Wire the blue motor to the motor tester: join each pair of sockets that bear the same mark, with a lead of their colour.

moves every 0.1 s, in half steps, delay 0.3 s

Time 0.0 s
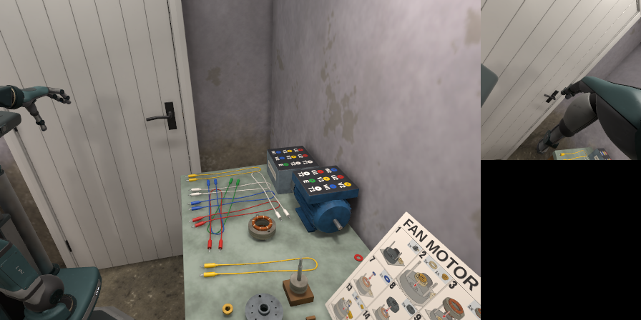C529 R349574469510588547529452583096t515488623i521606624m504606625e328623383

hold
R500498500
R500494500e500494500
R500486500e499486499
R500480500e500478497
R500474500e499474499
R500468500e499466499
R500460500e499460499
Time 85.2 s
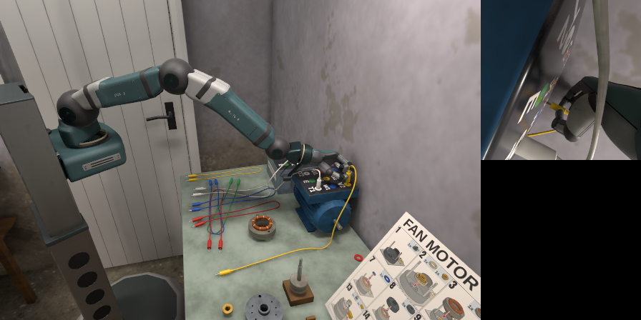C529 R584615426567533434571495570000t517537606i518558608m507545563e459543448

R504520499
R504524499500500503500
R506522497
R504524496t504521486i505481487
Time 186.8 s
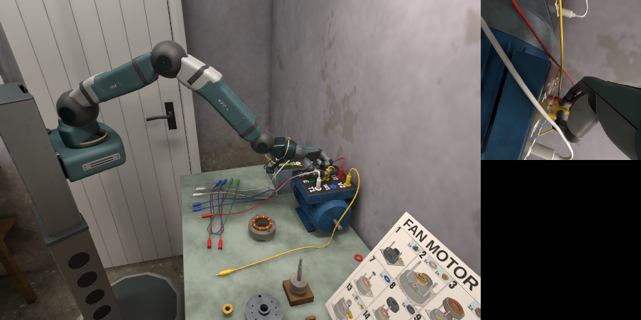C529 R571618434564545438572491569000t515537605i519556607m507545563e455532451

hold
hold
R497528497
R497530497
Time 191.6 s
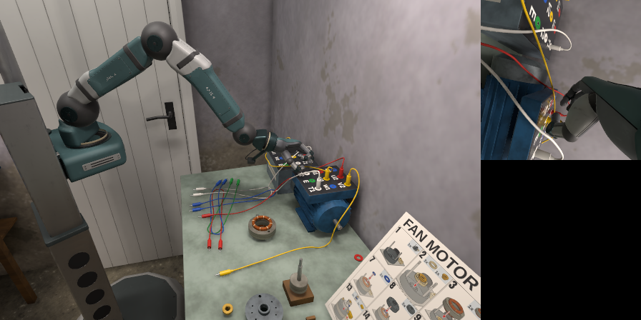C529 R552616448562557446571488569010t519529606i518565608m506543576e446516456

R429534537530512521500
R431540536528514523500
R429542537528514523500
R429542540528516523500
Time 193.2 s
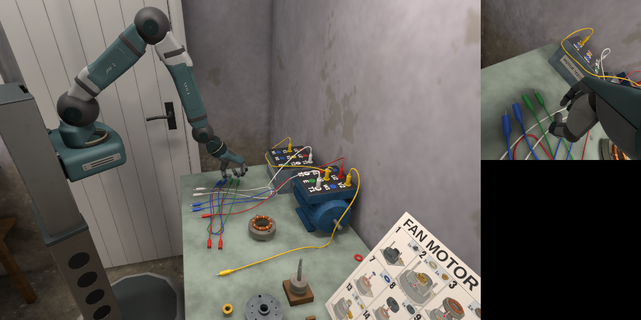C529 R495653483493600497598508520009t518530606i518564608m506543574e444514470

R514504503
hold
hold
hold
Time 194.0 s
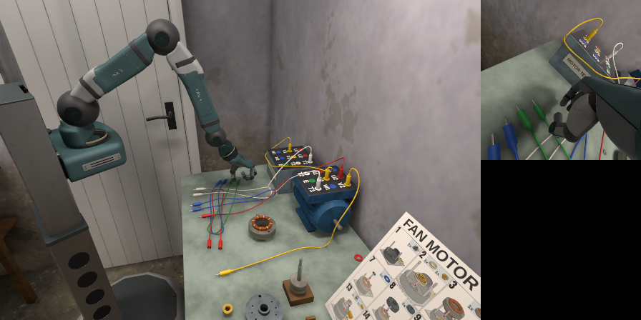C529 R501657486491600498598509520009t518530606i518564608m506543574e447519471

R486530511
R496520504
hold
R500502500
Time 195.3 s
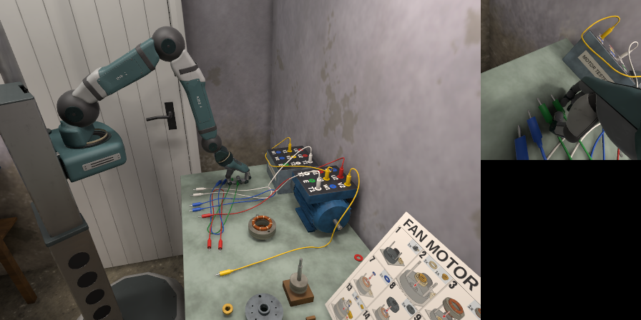C529 R497664489492600498597509523003t518533604i518560606m506543571e450524474

R504500499506510500500t500502500i500498500m500500497
R507502499511518500500t500503499i500497499m500500497
R510502499516526499500m500500497
R511502497518530499500t500502500i500498500
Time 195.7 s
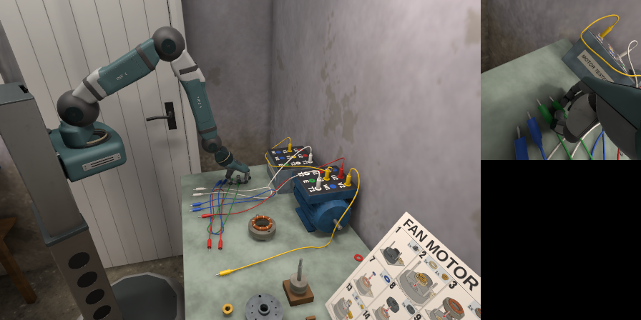C529 R497664489492600501598508519001t518535605i518558606m506543567e450524474

R513504499521532499500t500501500i500499500m500501499
R513504499521532496500m500501501
R514502497523530494500m500500502
R514502497521530493500t500500501i500500501m500500503
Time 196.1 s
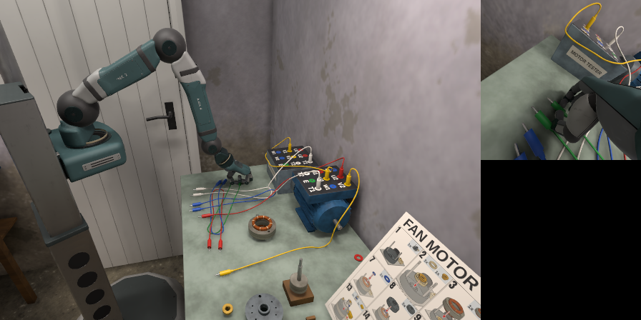C529 R499664490494599515600506500001t517535605i518558607m506544565e451526473

R513504496523528491500m500500503
R508504497524528490500m500500503
R507504499525526489500m500500503
R506504500523522489500i500501500m500500503
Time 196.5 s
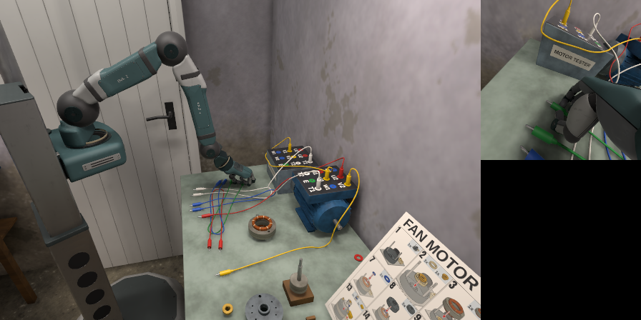C529 R503664490504595531598503479002t517534606i518558608m506544568e452528472

R503504500518516490500t501500500
R500502500511510494500
Rm500500501
R500502500
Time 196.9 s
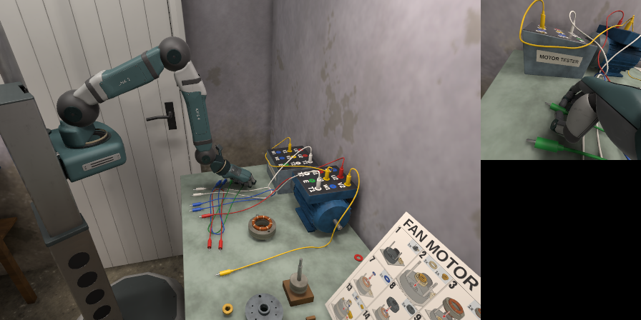C529 R504664490518587545593500463002t518534606i519559607m506544571e454532472

R500502500500500500500
hold
Rt500502499i500498499
Rt500505498i501495498m500500499
Rt500509496i501492496m500500497
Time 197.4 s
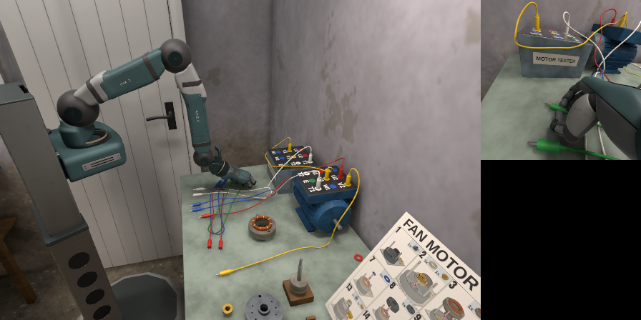C529 R504664490519587546592500462003t518534606i519559607m506544572e454533472

Rt500506498i501495498
R500502500t500505498m500500497
Rt500506498i501495498m500500497
Rt501507497i501493497m500500497
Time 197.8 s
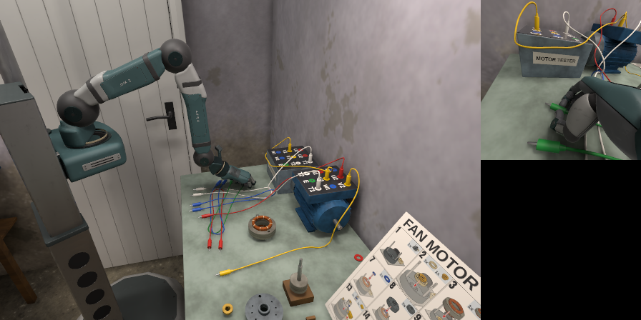C529 R504664490519587546592500462000t518536605i519558607m506544569e454533472

Rt500508496i501492496m500500497
Rt500509495i501491495m500500497
Rt501511495i502490495
Rt501511494m500501498
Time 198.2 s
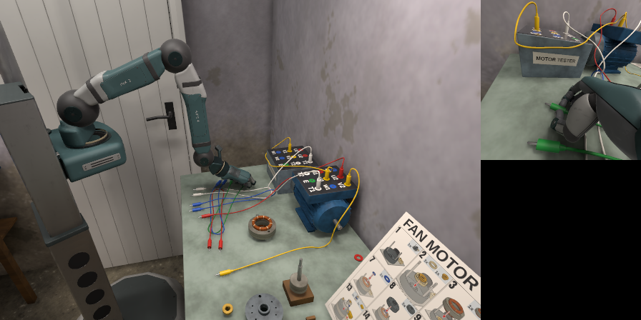C529 R504664490519587546592500462000t518536605i519558607m506544566e454533472

hold
Ri501489494m500501499
hold
hold
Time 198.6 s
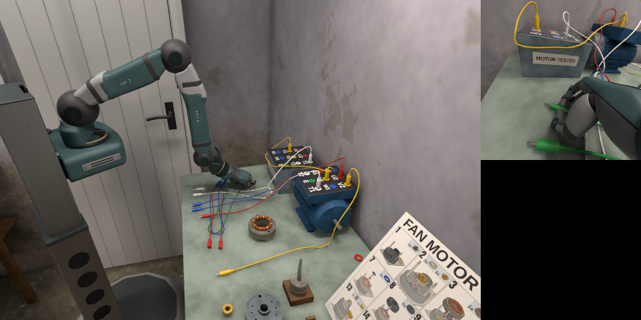C529 R504664490519587546592500462000t518536605i520558607m506545563e454533472

hold
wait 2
R500482500500498500500t502514492i503487492
R501462499496496499500t502515492i503486492
R507444496487488493500t502516491i503485491
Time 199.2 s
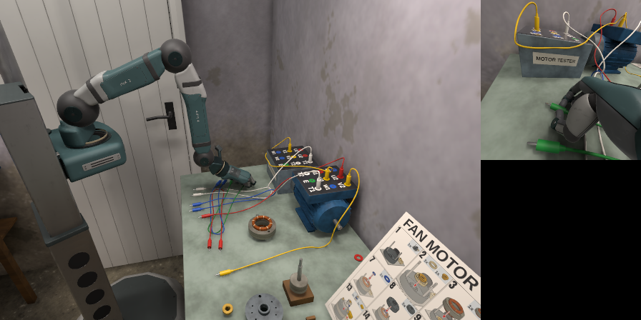C529 R504664490519587546592500462000t518536605i518557607m506545563e454533472

R511440491480482489500
R516450487475478486500
R518464484472476486500
R520468483472478486500
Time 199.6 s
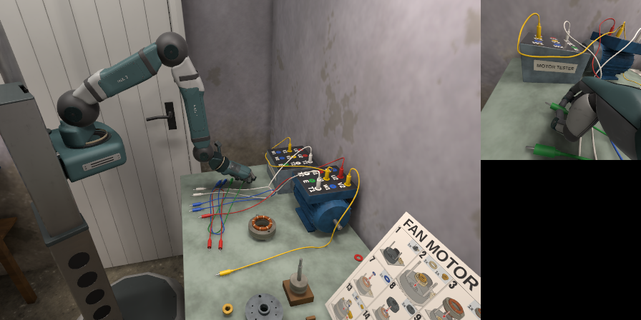C529 R505654489520590540595493470000t518537606i519558608m506545563e450524470

R523466480472480483500
R524466476470480485500
R527466473469480486500
R530464470469482486500
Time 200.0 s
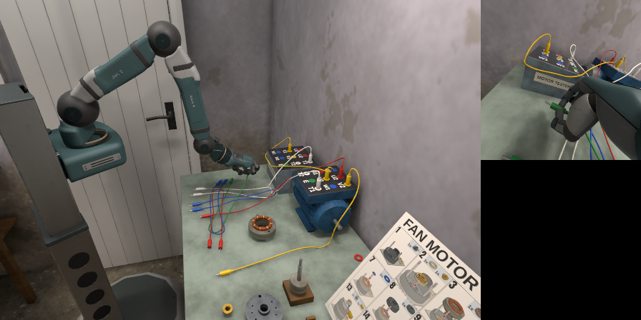C529 R509647485523594526597480486000t518537606i519558608m506545563e447519468

R531462469469484486500
R532462467469484486500
R535462465467484485500
R537462460466486486500
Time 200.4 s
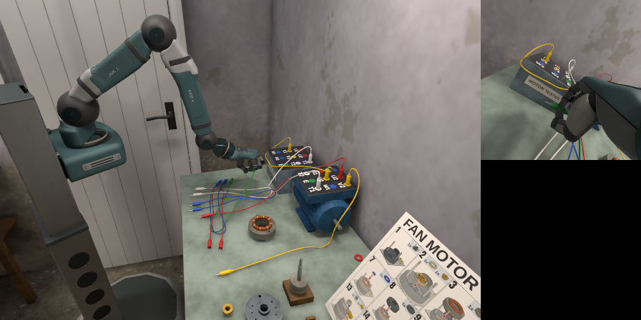C529 R516639477532594506594467509000t518537606i519557608m506545563e445515465

R537462460467486487500
R538460459465488487500
R541460456465488487500
R544458456465490487500
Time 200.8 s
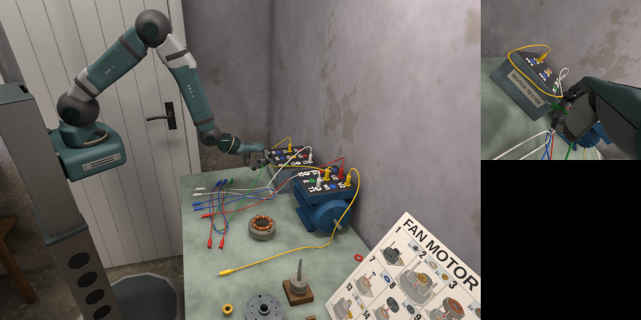C529 R523631470541590489589462525000t518537606i519558608m506545563e443512462

R544458453465490490500
R544458453463490489500
R545460452463492489500
R547464450465492490500
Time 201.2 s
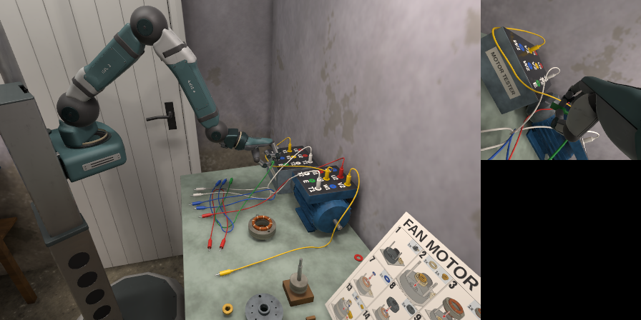C529 R533622460551581471583464543000t518537606i519558608m506545563e441510458

R549468450463492492500
R549478448462494490500
R551486446462494490500
R552494445462496493500
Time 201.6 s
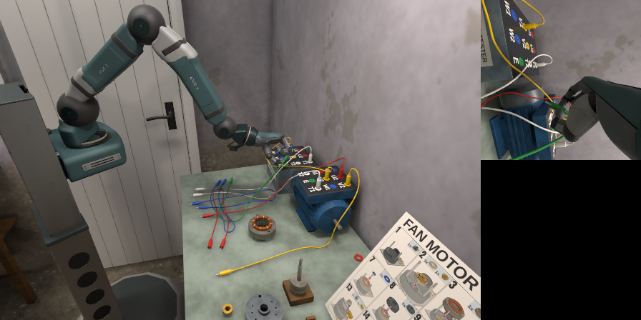C529 R544613448559565452577473558000t518537606i519558608m506545563e442511455

R551498446465496493500
R541500456470498493500
R528500469479498496500
R516500484487498499500
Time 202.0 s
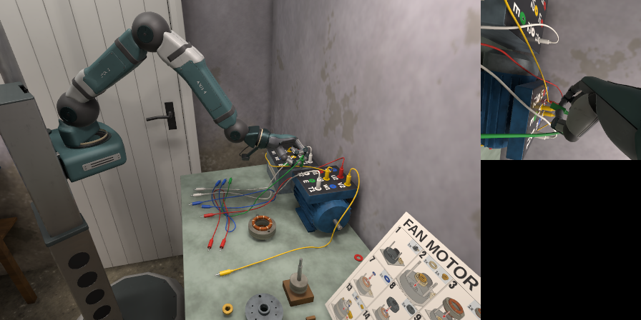C529 R554610437564549441573485566000t518537606i519558608m506545563e447517451

hold
hold
hold
hold
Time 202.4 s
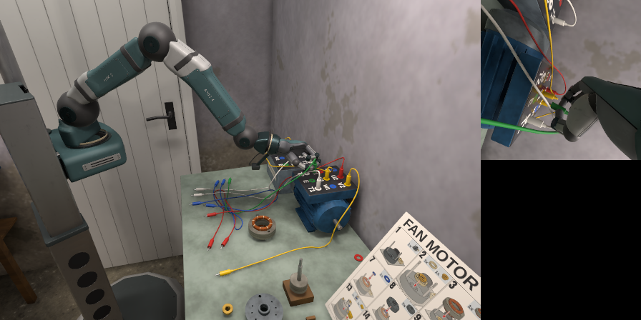C529 R560610431566538436572492569000t518537606i519558608m506545563e449520450

hold
hold
R504496501494498503500
R507496504489496506500
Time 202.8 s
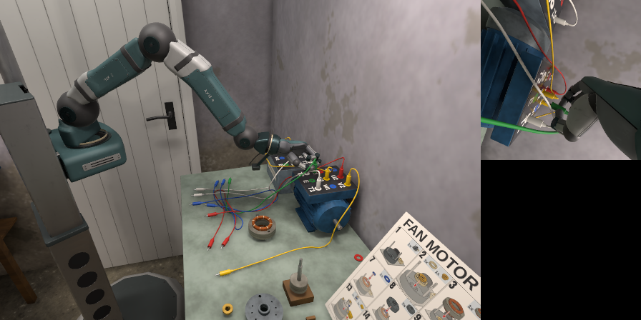C529 R559610432566539436572492569000t518537606i519558608m506545563e449520450

R507508504489496506500
R504524504493496504500
R497526503
R490516501
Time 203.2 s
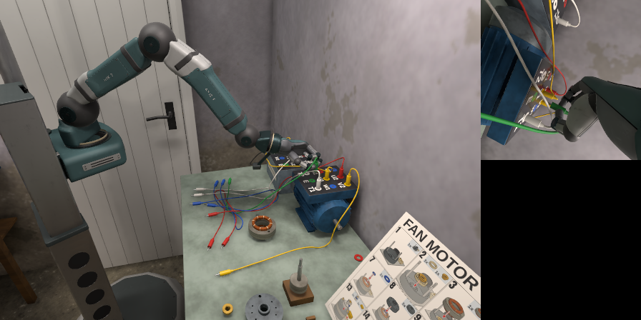C529 R561610432566537435570498571000t518537606i519558608m506545563e449521450

R487512499500500500500
R490510499
R494510500
R499508501
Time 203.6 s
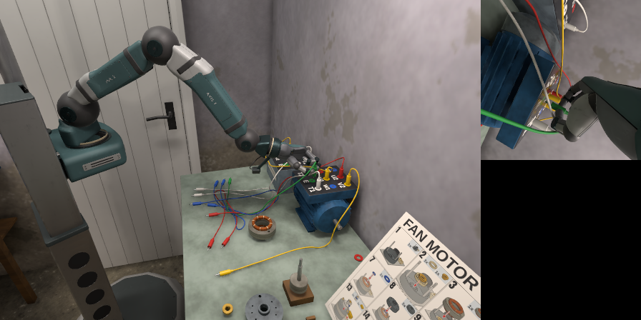C529 R559614432567536435570500571000t518537606i519558608m506545563e450523450

R500506500
hold
hold
hold
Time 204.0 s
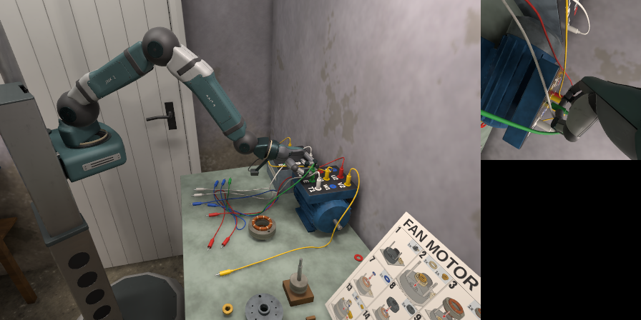C529 R559616432566536435570500571000t518537606i519558608m506545563e451523450

hold
hold
hold
hold
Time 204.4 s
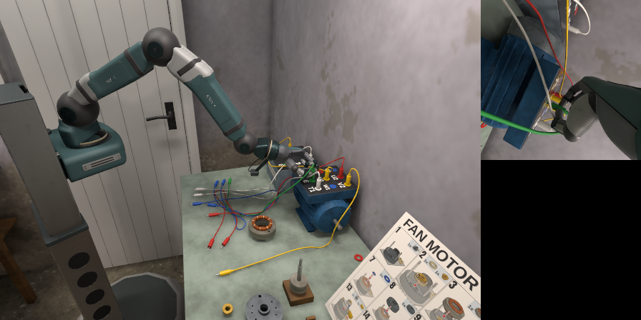C529 R559616432566536435570500571000t518537606i519558608m506545563e451523450

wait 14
R500504500t502518489i503482488
R501508499t503520487i504480487
R501512499i504480486
R501514499t503521487
R500516500
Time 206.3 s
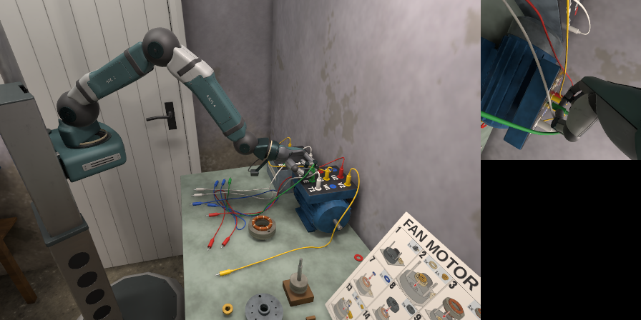C529 R559617432566536435570500571000t518537606i518557608m506545563e451524450

R500520500
R501522499
R501518499
R501516499
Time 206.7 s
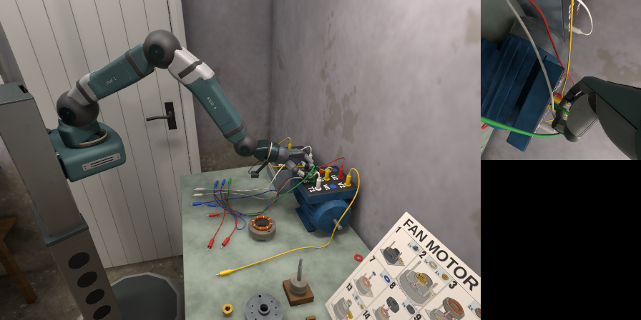C529 R559618432567536435570500571000t517537606i518557608m506545563e452525450

hold
hold
R503502500500500500500
hold
hold
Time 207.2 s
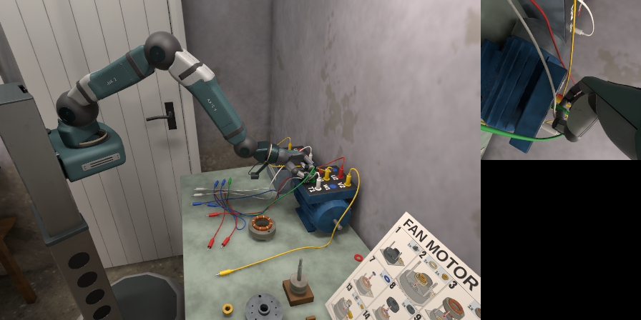C529 R559619432567536435570499571000t516537605i518557608m506545563e452526450

hold
R500500500
hold
hold
hold
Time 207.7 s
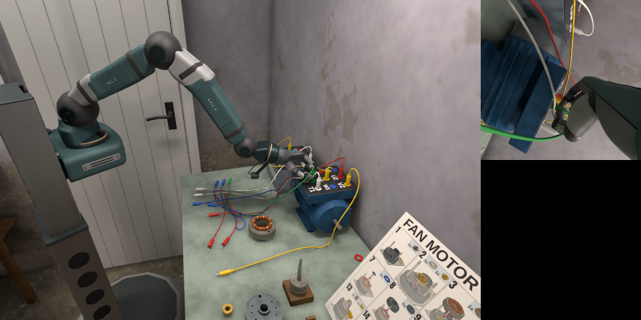C529 R559618432567536435570499571000t517537606i518557608m506545563e452525450

R501502499
R501510499t503513492i503487491m500499503
R501516499499500501500t501500498i500499497m500498507
Rt501492502i499508500m500500508
Rt501490503i499509501m500500507
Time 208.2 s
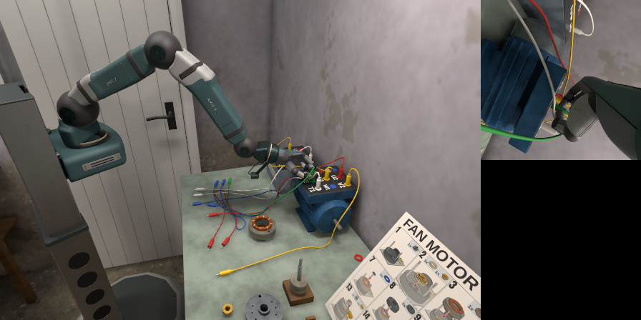C529 R559618432567536435570499571000t517537606i518557608m506545563e452526450

Rt501490503i499508501m500500505
Rt501494500i500503500
Rm500500502
Ri500499500m500500502
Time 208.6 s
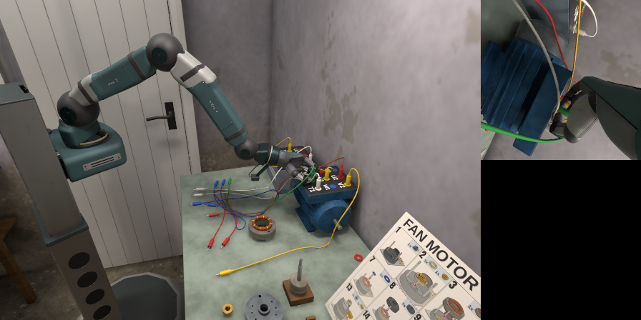C529 R559620432566536435570500571012t517528608i518566608m506543572e453527450

hold
R501498499m500501502
R500488500t501501499
R496474504
R482456518500498500500t501501500
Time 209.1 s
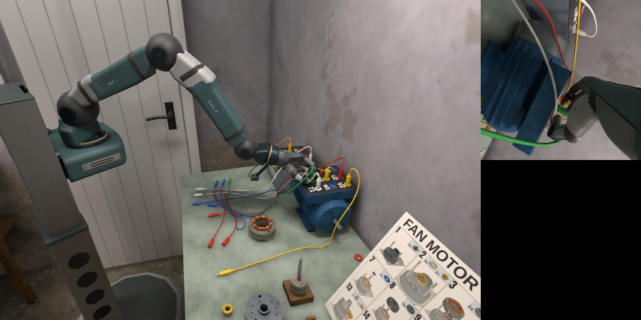C529 R559620432567536435570500571014t517525607i518566607m506543574e453527450

R466446528500496503500t500501500m500500499
R455458531497494514500
R449480526493492527500t499501500
R455500517490492533500
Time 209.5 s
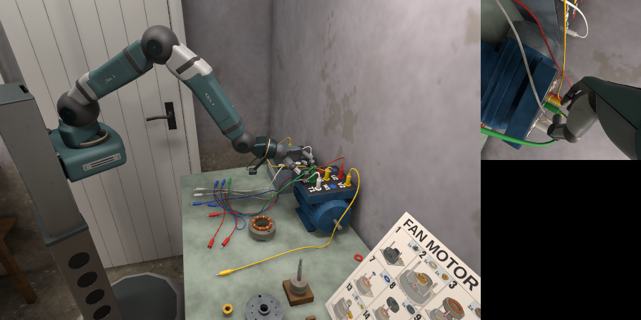C529 R554611436567537436568502573013t518527606i518566607m506544575e448519452

R460512509490492535500
R465518504492494537500
R465520504492492537500
R465518504493492535500
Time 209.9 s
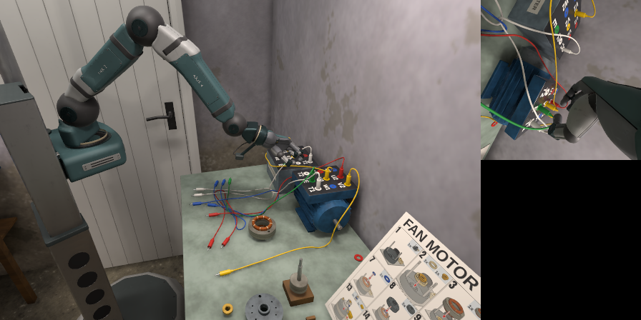C529 R544611440561548437561523576012t517528606i518566607m506544574e441509454

R465518504493492535500
R465518504493490535500
R465518504493490535500
R465518504493488535500
